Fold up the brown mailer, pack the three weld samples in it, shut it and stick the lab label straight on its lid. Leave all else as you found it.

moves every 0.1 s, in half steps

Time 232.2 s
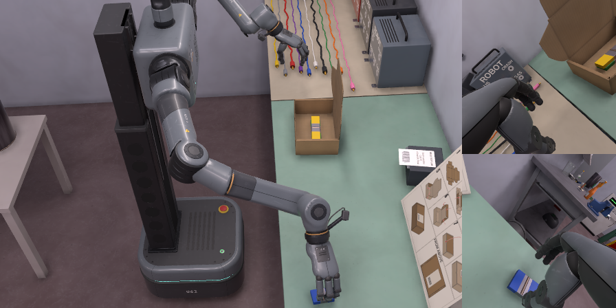C544 R538821453499600501514501401062t517507623i527586624m506586624r484586621e450745500 L535806695505600499402505520061t517492623i527415625m506414625r484414621e442726753

hold
hold
hold
hold
R500534498500502500500
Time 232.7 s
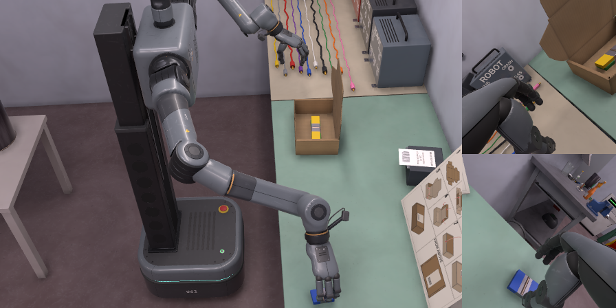C544 R538821453500600500514500401062t517507623i527586624m506586624r484586621e450745500 L535806696505600499402505520061t517492623i527415625m506414625r484414621e442726753

R497562496
R498564498500502500500
R500546498500502498500
R500536500
R498528500
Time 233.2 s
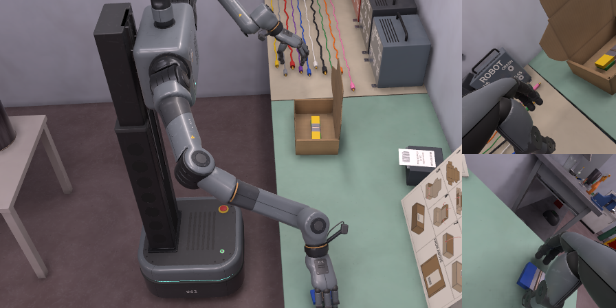C544 R538835452500600500512500401062t517507623i527586624m506586624r484586621e452754503 L535806695505600499402505520061t517492623i527415625m506414625r484414621e442726753

R498516502
hold
hold
Rt500505500i500496500m500497500r500497500
Rt500507500i499494500m500495500r500495500
hold
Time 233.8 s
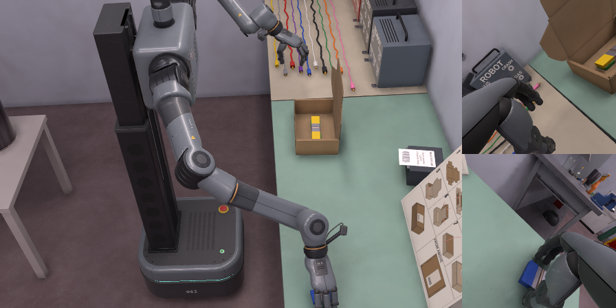C544 R537836452501600500512499401061t517508623i527585624m506586624r484585621e453755503 L535806696505600499402505520061t517492623i527415625m506414625r484414621e442726753

Ri499494500m500495500r500495500
Rt500505500m500496500r500495500
Rt500505500i499495500m500496500r500495500
Rt500505500m500496500r500495500
Rt500505500i500495500m500496500r500495500
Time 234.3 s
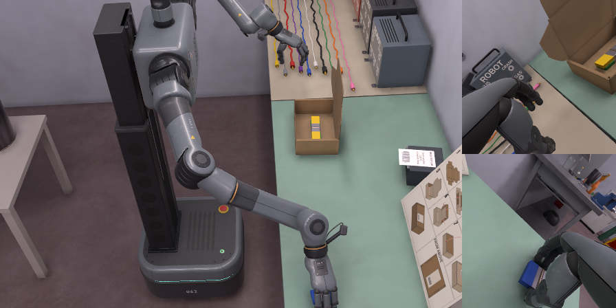C544 R538836452501600500512500401050t516512623i527579624m506578624r485576621e453755503 L535806696505600499402505520061t517492623i527415625m506414625r484414621e442726753

Rt500505500m500496500r500495500
Rt500505500i500495500m500496500r500495500
Rt500505500m500496500r500495500
Rt500505500i500495500m500496500r500495500
Rt501506500m500496500r500495500
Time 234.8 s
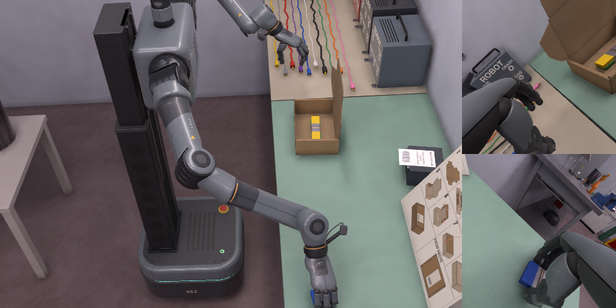C544 R538836452501600500512500401042t516515624i526576625m506572624r485569621e453755503 L535806696505600499402505520061t517492623i527415625m506414625r484414621e442726753

Rt501501500i500495500m500496500r500499500
Ri500495500m500496501
Ri500495500m500496500
Ri500495500m500501500
Ri499495500
Ri499494500
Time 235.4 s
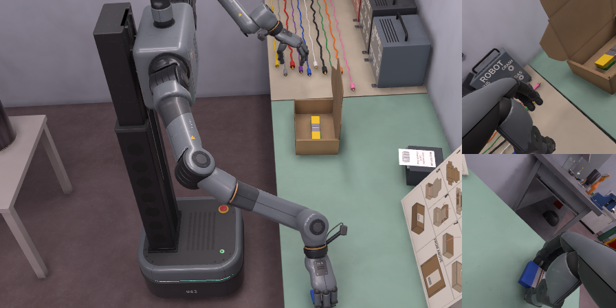C544 R538836452501600499512499401040t517514624i526571625m506569625r486568621e453755503 L535806696505600499402505520061t517492623i527415625m506414625r484414621e442726753

hold
Ri499493499
Ri499492499
Ri500495499
Rt501517498i499491498m500496499r500498499
Rt502532492i499483494m500492497r500496499
Rt504543486i498476491m500489496r500494498
hold
Ri498475491m500488496
hold
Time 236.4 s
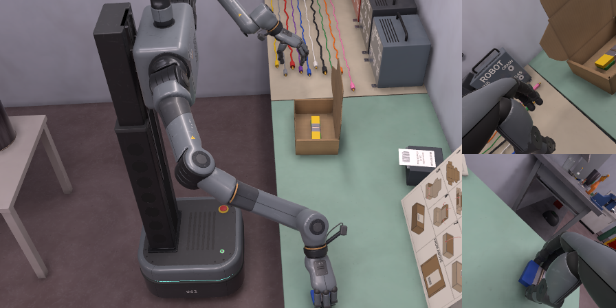C544 R538836452501600499512499401033t517518623i525568625m506568624r486567621e452755503 L535806696505600499402505520061t517492623i527415625m506414625r484414621e442726753

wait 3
R498508502
R498494502
R498478502
R500462500
R500458500
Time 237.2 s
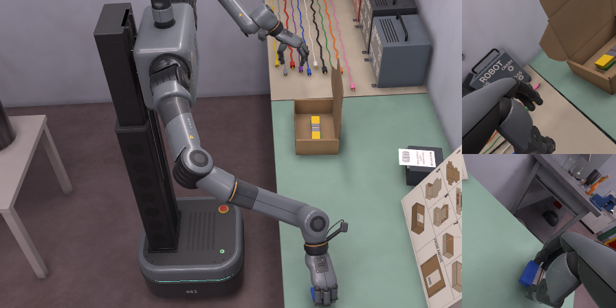C544 R537831452500600500513500401034t517518624i525568625m506568624r486567621e451752502 L535806695505600499402505520061t517492623i527415625m506414625r484414621e442726753

R500470502
hold
hold
hold
hold
hold
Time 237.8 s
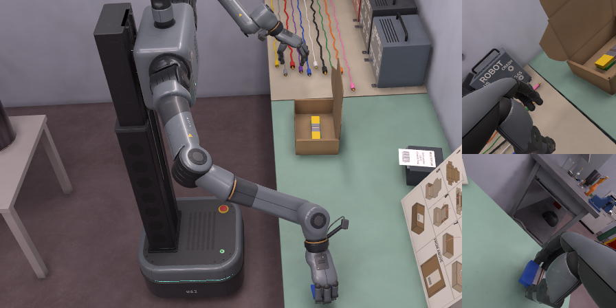C544 R538829452500600500512500401034t517518624i525568625m506568624r486567621e451750502 L535806695505600499402505520061t517492623i527415625m506414625r484414621e442726753

R496496503
hold
R498496500
hold
hold
hold
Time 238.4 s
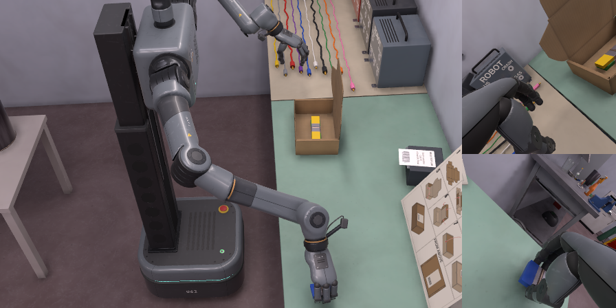C544 R537828452500600500512500401034t517518624i525568625m506568624r486567621e450750501 L535806695505600499402505520061t517492623i527415625m506414625r484414621e442726753

R500462510500498500500e496470490
R502430524500496500500
R506440558500488500500
R507472592500480502500
R510486606502476502500
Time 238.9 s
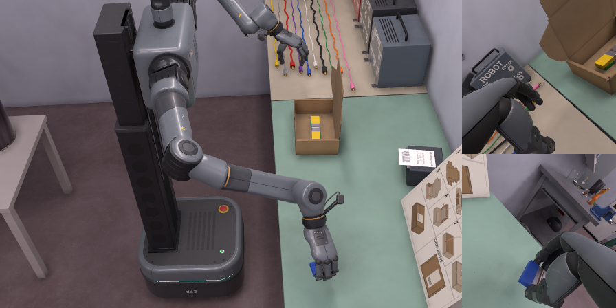C544 R538818467500600500523500403033t517518624i525568625m506568624r486567621e446741499 L535806696505600499402505520061t517492623i527415625m506414625r484414621e442726753

R510490606502474500500
R510490608502474500500
R510490608500476500500
R510488608500476500500e508498501
R510490608502476502500e511504502
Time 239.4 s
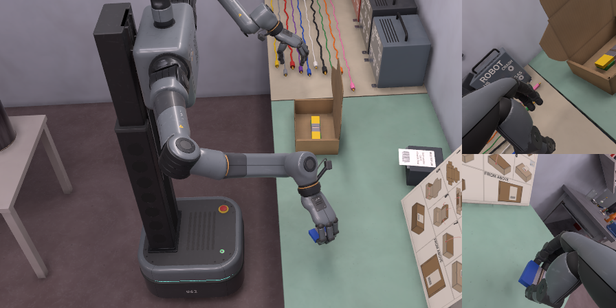C544 R541815496500600499545499411033t517518624i525568625m506568624r486567621e444739499 L535806695505600499402505520061t517492623i527415625m506414625r484414621e442726753

R512490608502476502500e511508502
R510492608502476500500
R510490606500476500500
R510490606500474500500
R510490608502474500500
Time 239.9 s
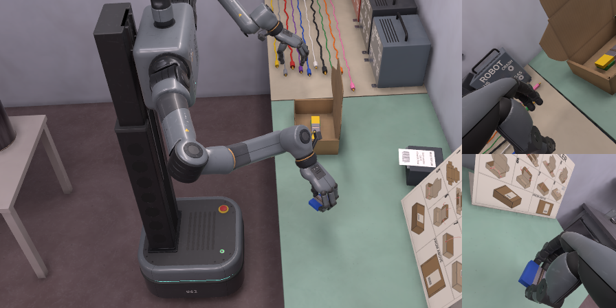C544 R544814525500600500564500424033t517518624i525568625m506568624r486567621e449744500 L535806695505600499402505520061t517492623i527415625m506414625r484414621e442726753

R510490608502476500500
R510490606500476500500e537530516
R510492606500476500500
R510490608502476500500
R508490608502476502500
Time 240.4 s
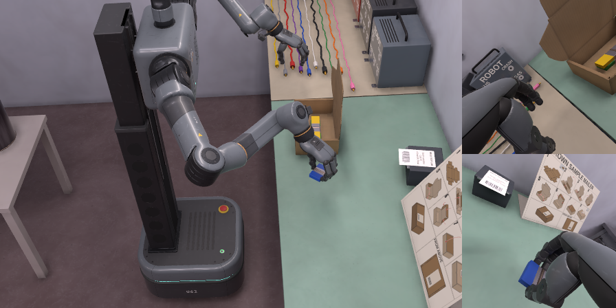C544 R547811554500600500580500440033t517518624i525568625m506568624r486567621e459754505 L535806695505600499402505520061t517492623i527415625m506414625r484414621e442726753

R510488606502476500500
R510490606500476500500e551528536
R510492606500476500500e553524540
R508492606502474500500e552524544
R506494607502474500500e549526549
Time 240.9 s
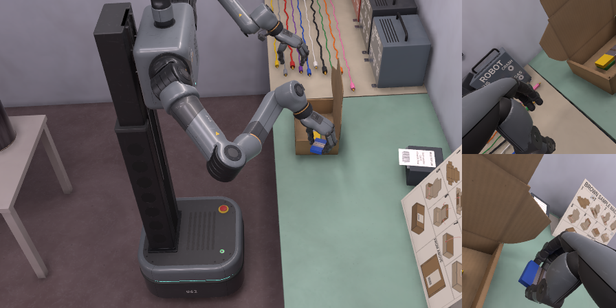C544 R549809583500600500592500460033t517518624i525568625m506568624r486567621e473762516 L535806696505600499402505520061t517492623i527415625m506414625r484414621e442726753

R506496607500476500500e552522554
R504500607500476500500e550518556
R502502607502476500500e546516559
R500502608502476500500e543514562
R499502606502476500500e541512564
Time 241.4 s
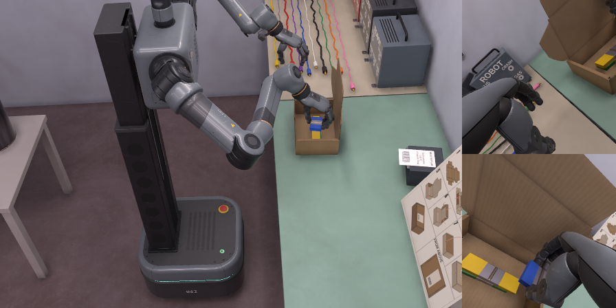C544 R550810612499600500598501482033t517518624i525568625m506568624r486567621e486767532 L535806696505600499402505520061t517492623i527415625m506414625r484414621e442726753

R500512597502476500500e535510561
R501526581502480500500
R506554548
R507576517
R504568499
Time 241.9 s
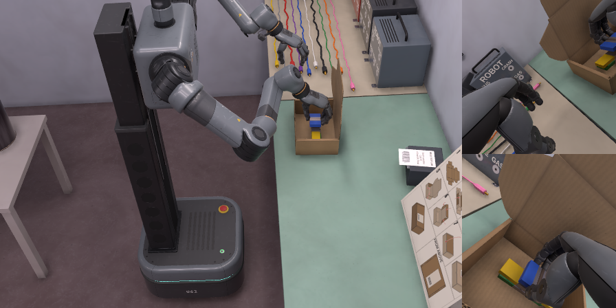C544 R551823627499600500600501493033t517518624i525568625m506568624r486567621e490772544 L535806696505600499402505520061t517492623i527415625m506414625r484414621e442726753

R501544496500500498500t503532491i498481494m500491497r500496499
R500522498t501511498i499493498m500497499r500499500
Rt500499500i500501500m500501500r500501500e502496498
Rt500499500i500501500r500501500
Rt500499500i500502500m500502500r500502500
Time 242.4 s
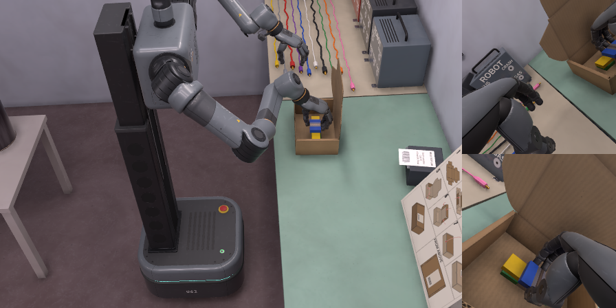C544 R552828627500600500600500493038t517514624i526570625m506569624r485569621e490774545 L535806696505600499402505520061t517492623i527415625m506414625r484414621e442726753

Rt500499500i500502500m500502500r500503500
Rt500497500i501507500m500506500r499506500
Rt500494499i501511499m500511500r499511500
Rt500496500i501510500m500510500r499510500
Rt500499500
Rr500503500
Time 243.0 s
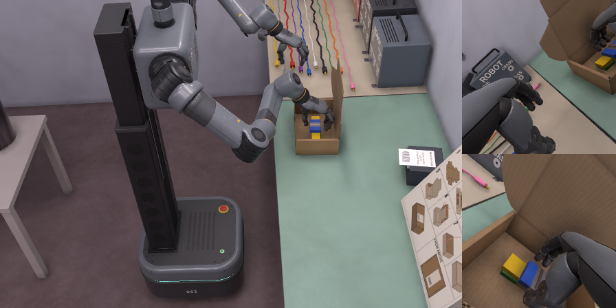C544 R552827627500600500600500493055t517510623i527581625m506581624r484581621e490774544 L535806696505600499402505520061t517492623i527415625m506414625r484414621e442726753

Rm500501500
Rt500501500
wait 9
R496454499 L517496495484498503500t500494500i499505500m500505500r500505500
R492408499t500503500i500497500m500497500r500497500 L537490492471496507500
R494388499499500496500t500505500i500495500m500495500r500495500e518464487 L547488490465496508500i499505500m500505500r500505500
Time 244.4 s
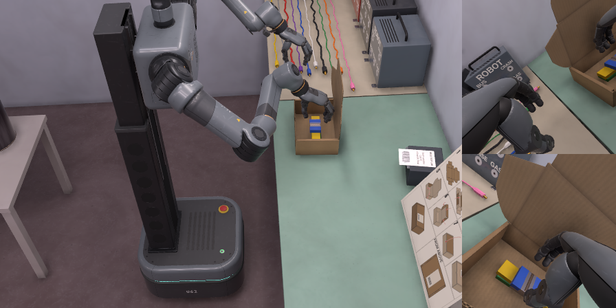C544 R550815627501600500600499493051t517512623i527580625m506580624r484580621e491771543 L540805694502599485402504517052t517487624i527419625m506419625r484419621e443728753

R497390496499500492500t500505500e518462489 L547488490464496506500t500498500i500501500m500501500r500504500
R501388494498500488500t500505500i500495500m500495500r500495500e517464491 L545490490464496506500t501493500i500504500m500502500
R501388492498500488500t500504500e517464493 L545490490464496506500t501500500i500501500m500501500
R501388494498500486500t500507499i500495499m500498500e520460497 L545490488464496506500t500493500i500505500m500503500
R503390495498500486500t500501500i500499500 L545490488463496506500t500502500i500500501m500501500
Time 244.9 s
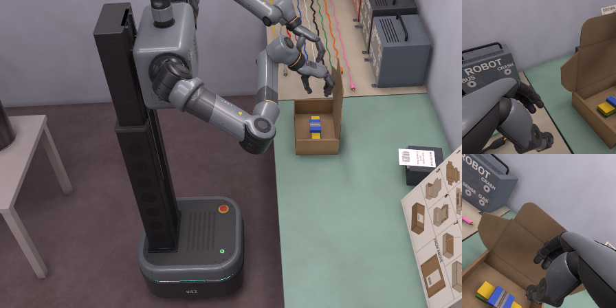C544 R551785625513599499599487493037t517520623i526573625m506575624r485575621e495761541 L552802690497588453401504513044t517482624i526423625m506421625r485422621e450735753

R506394497500500486500t500504500i500497500m500498500 L543492489463496506500i500499500
R510400500500500488500t500499500i500501500m500500501 L543492489464496506500i500498500
R535424514499500496500t500499500m500500501 L543492489464496506500
R564452532499500506500m500501500e535458549 L545492488465496508500
R587474546500500512500 L547496488465496508500
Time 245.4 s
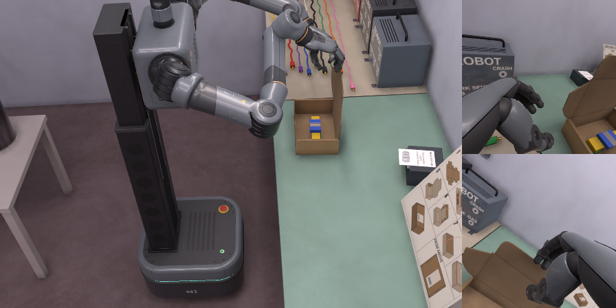C544 R561764629515599499599485493038t517520623i526574625m506574625r485574621e502751547 L564798686494567426400501509047t517485624i526421625m506421625r485422621e457748749

R591484550500500512500 L553500487464496506500
R558494531501500508500 L570504480468498503500
R520498509 L586504467472498503500
L583506450478500502500e578542434
L566506436484500501500
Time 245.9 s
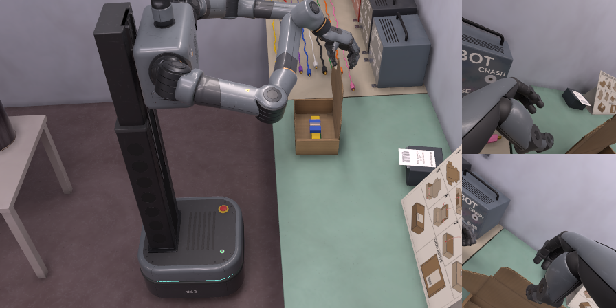C544 R571763635510599499599490493038t517520623i526574625m506575625r485574621e506747557 L584799676492545411400500509047t517485624i526421625m506421625r485422621e473765736

L537506419492498499500
L510506413
L496502442500498500500
L496498478
hold
